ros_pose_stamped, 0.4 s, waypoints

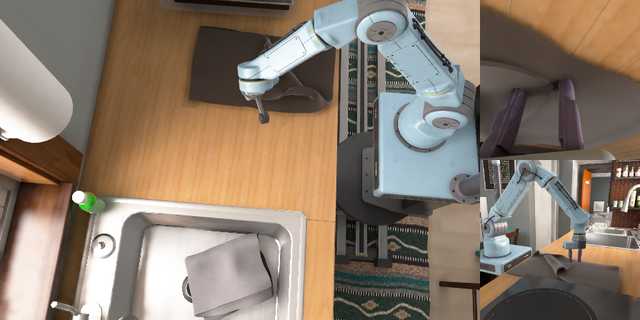R 585 -32 937, 5 -18 -98, 79 61 -7, 36. Base. Camera 569 486 2057, 3 -27 -96, -100 -9 0
pose: {position: {x: 0.5851, y: -0.0316, z: 0.9369}, orientation: {x: 0.437, y: 0.895, z: -0.069, w: 0.064}}
gripper: {position: 0.0356}
base: {forward: 0.0000, left: 0.0000, turn_left: 0.000}

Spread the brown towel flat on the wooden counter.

pose: {position: {x: 0.5730, y: -0.0415, z: 0.9368}, orientation: {x: 0.432, y: 0.897, z: -0.069, w: 0.066}}
gripper: {position: 0.0203}
base: {forward: 0.0000, left: -0.0004, turn_left: 0.000}
